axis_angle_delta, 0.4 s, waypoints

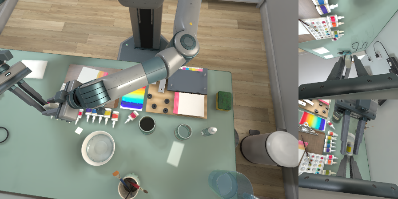R 754 -279 207, 44 52 -73, 89 -16 42, 11. L 754 -249 220, 10 -84 -53, 99 5 11, 40. Base. Camera 863 145 770, -31 -5 -95, -12 99 -1

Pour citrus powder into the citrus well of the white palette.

right position: 0.0 0.0 0.0; gripper: 0.4
left position: 0.0 0.0 0.0; rotation: -0.08 0.83 0.54 20.9
base: 0.0 0.0 0.0
